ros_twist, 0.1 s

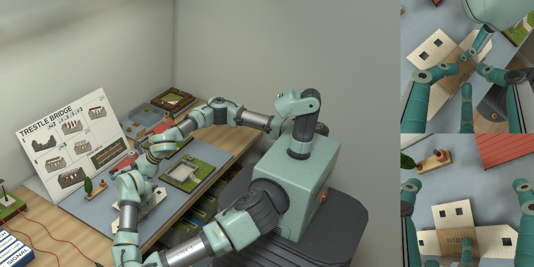R 572 107 71, 46 18 -87, -61 -64 -46, 142, tips 0 -82 147, 71 41 147, -71 40 146. L 473 169 96, 25 -56 -79, -34 -82 47, 32, tips 0 24 147, 21 -12 147, -20 -12 146. Base. Camera -225 998 1134, 42 -71 -57, -84 -54 5

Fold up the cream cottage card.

right_twist: {linear: {x: 0.000, y: 0.000, z: 0.000}, angular: {x: 0.00, y: 0.00, z: 0.00}}
right_gripper: {position: 0.142}
right_thumb: {thumb_x: 0.000, thumb_y: 0.000, thumb_z: 0.000}
right_index: {index_x: 0.000, index_y: 0.000, index_z: 0.000}
right_middle: {middle_x: 0.000, middle_y: 0.000, middle_z: 0.000}
left_twist: {linear: {x: 0.000, y: 0.000, z: 0.000}, angular: {x: 0.00, y: 0.00, z: 0.00}}
left_gripper: {position: 0.031}
left_thumb: {thumb_x: 0.000, thumb_y: 0.000, thumb_z: 0.000}
left_index: {index_x: 0.000, index_y: 0.000, index_z: 0.000}
left_middle: {middle_x: 0.010, middle_y: 0.006, middle_z: 0.002}
cmd_vel: {linear: {x: 0.000, y: 0.000}, angular: {z: 0.00}}
